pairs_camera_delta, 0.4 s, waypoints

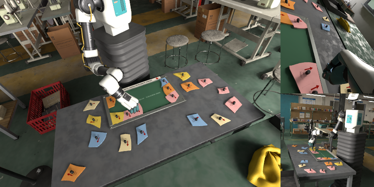R -36 96 838, 13 68 72, 91 21 -36, 0, tips 15 40 125, 17 52 126, 7 44 72, -10 40 64, -21 39 58. Base. Camera 737, -13 -68 -72

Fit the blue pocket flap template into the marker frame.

position x=+36 y=+81 z=-63 rotation rx=-2.2 ry=-14.3 rz=-15.1 grip=+20 thumb thumb_x=+0 thumb_y=-17 thumb_z=+0 index index_x=-1 index_y=+19 index_z=-1 middle middle_x=+0 middle_y=+0 middle_z=+1 ring ring_x=+0 ring_y=+0 ring_z=+2 little little_x=+0 little_y=+0 little_z=+1 | base forward=+0 left=+0 turn_left=+0.0
